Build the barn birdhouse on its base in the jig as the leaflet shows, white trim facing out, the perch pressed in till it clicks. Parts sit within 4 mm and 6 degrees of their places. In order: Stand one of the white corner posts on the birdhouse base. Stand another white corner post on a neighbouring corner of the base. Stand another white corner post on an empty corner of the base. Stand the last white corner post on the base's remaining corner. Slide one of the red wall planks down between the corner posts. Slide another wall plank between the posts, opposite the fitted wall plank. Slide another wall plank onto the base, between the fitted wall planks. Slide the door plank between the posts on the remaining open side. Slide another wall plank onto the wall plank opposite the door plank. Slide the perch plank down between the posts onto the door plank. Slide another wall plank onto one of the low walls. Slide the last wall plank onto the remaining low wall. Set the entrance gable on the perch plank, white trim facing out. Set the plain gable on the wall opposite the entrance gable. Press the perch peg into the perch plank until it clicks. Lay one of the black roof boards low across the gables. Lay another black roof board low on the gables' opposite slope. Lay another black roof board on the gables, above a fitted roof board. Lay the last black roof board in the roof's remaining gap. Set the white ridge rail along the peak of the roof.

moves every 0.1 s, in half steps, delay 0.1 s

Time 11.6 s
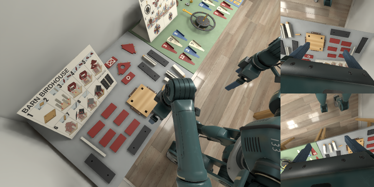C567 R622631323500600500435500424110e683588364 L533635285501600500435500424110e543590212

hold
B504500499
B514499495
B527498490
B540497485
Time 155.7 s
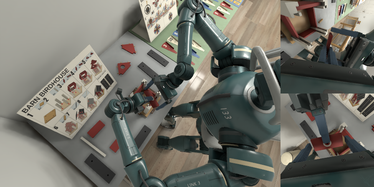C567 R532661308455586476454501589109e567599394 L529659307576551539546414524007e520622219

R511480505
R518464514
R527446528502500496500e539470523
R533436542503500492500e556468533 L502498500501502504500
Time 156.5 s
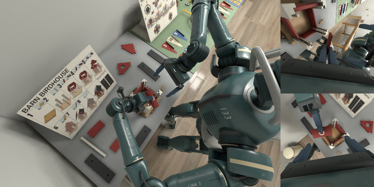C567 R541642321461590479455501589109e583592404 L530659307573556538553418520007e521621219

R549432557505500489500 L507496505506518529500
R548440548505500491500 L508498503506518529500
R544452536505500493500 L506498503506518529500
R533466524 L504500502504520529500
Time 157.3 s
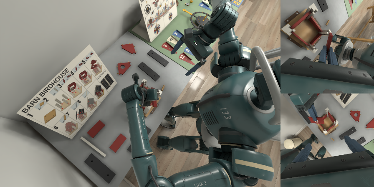C567 R557623336469594484455501589109e600591412 L532658309551582526586449494007e521609222

L501502504501522526500
L503500504499522526500
L505500507499522526500
L505502507499524526500
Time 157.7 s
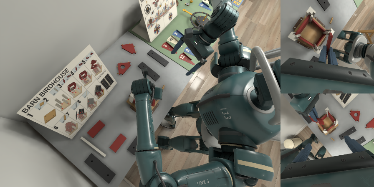C567 R557623336470594484455501589109e600591412 L533658310536591519592468479007e522604225

L507504507497524526500
L509506507497524524500
L509510507495524524500
L509516505493526523500e508476533
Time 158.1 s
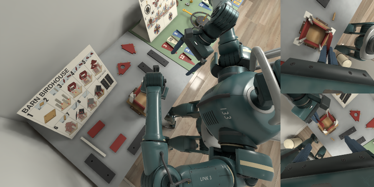C567 R557623336470594484455501589109e600591412 L535659312521597512591485462007e523600231

L511520505491526521500
L510524503492524519500
L506524501492520515500
L504520500493514511500
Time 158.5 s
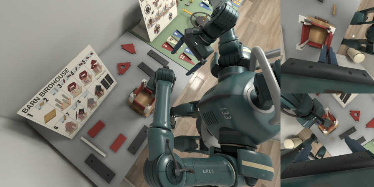C567 R557623336470594484455501589109e600591412 L537663313506600503584497445007e524596238

L502514500495508505500
L502508500
L502502500500500502500
L500500500
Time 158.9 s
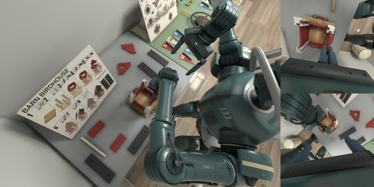C567 R557623336470594484455501589109e600591412 L537666313501600499579499439007e525596241

L500500500500500500500
hold
hold
L500504500
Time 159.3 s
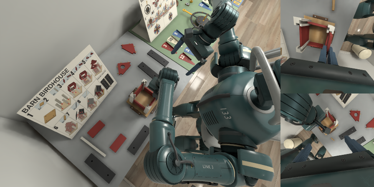C567 R557623336470594484455501589109e600591412 L538667313500600499580499439007e525596241

L500508500
L500510500
L500512500
L500512500
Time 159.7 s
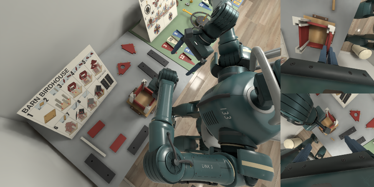C567 R557623336470594484455501589109e600591412 L537668313500600499580499439007e524597241

L500512500
L500522500
L500536500
L500544500
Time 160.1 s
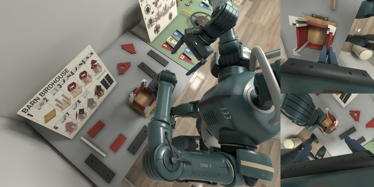C567 R557623336470594484455501589109e600591412 L537673313500600499580499439007e524598242

L500546500
L500540500
L500530500
L500518500
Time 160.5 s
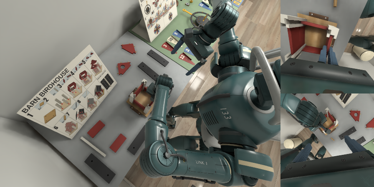C567 R557623336470594484455501589109e600591412 L537682313501600499580499440007e522603244

L500510500
L500506500
hold
hold
L500502500500500500513
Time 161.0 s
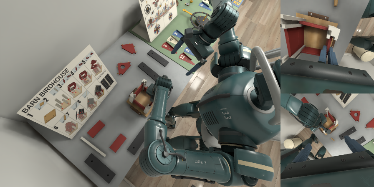C567 R557622336470594484455501589109e600591412 L537684313500600500580499439007e522605244

hold
hold
hold
L500494500
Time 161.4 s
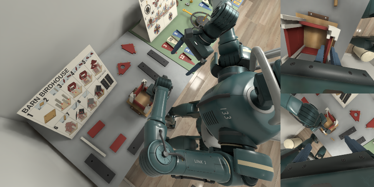C567 R557623336470594484455501589109e600591412 L537684313500600500580499439020e522605244

L500486500
L500476500
L500468500
L500468500
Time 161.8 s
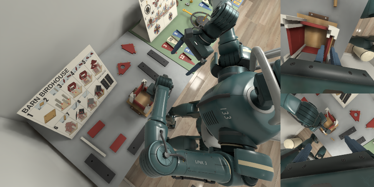C567 R557623336470594484455501589109e600591412 L537681313500600500580499440020e522603243

L500474500
L500480500
L500488500
L500496500
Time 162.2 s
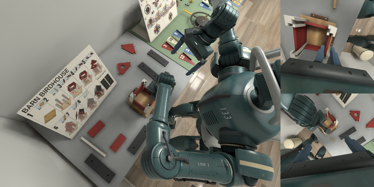C567 R557623336470594484455501589109e600591412 L537675313500600500580500439020e523601242

hold
L500500500
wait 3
R487492525500494500460 L510484485e504482486
R470484547500490500460 L522466468e508470471
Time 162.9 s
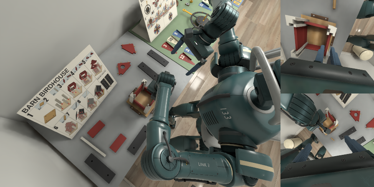C567 R557623336470594484455501589109e600591412 L537675313500600500580499439020e523600242

R449482556502486500460 L533450458
R429486552502484498460e490514503 L541442449
R415502522500484496467e463500487 L541436443
R407518484500486498500 L541438445
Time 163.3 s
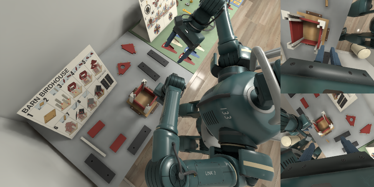C567 R546619347472594482446501584081e601595414 L544665304500600500580500439020e525593234

R413530455500488498500 L534448452
R423538438500488498500 L527460463
R433546427498488500500 L519474476
R439550422496488501500 L510484487
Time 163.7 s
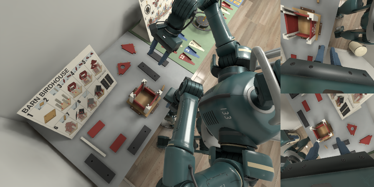C567 R527625340477595479438502578057e585594407 L552653294500600500580500439020e529587223

R443552422494486503500 L505492495
R445556421494486503500e441514454
R447558421493486505500
R449560421495486505500
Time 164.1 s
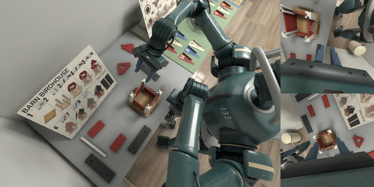C567 R515636323478594473430505571057e571597397 L554651292500600500580500439020e530586222

R455566424495488505500
R459570424495488505500
R467572425497492506500
R475574424497494506500
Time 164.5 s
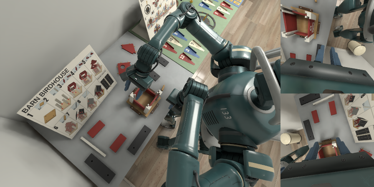C567 R504651307478592468423504564057e559604386 L554651292501600500580499439020e530586222

R479576423
R484576421498498504500
R488576422
R490578422500500504500
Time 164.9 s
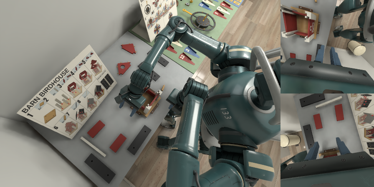C567 R500667291477591466421503561057e551612373 L553651292501600500580499439020e530586222

R492576422
R493574425500500502500
R494564435500500502500
R497550447
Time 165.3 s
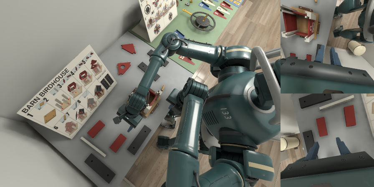C567 R497684274476591466421502561057e546621358 L554651292501600500580499439020e530586222

R498532466500500502500
R499518480
hold
hold
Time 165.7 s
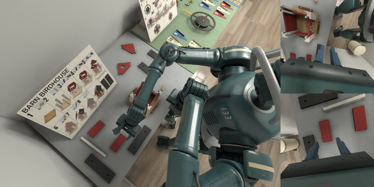C567 R497692266475591466421501561057e545626349 L554651292501600500580499439020e530586222

hold
hold
hold
R500512498
R499524496
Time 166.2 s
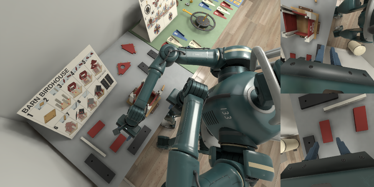C567 R496692266475591466421501561057e545626349 L554651292501600500580499439020e530586222

R497538492
R495546491
R495542491
R495532495
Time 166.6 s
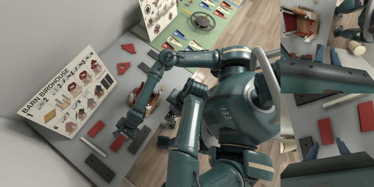C567 R496701265475591466421501561057e545630346 L554651292501600500580499439020e530586222

R497520496
R498514498
R500508498
R500504500
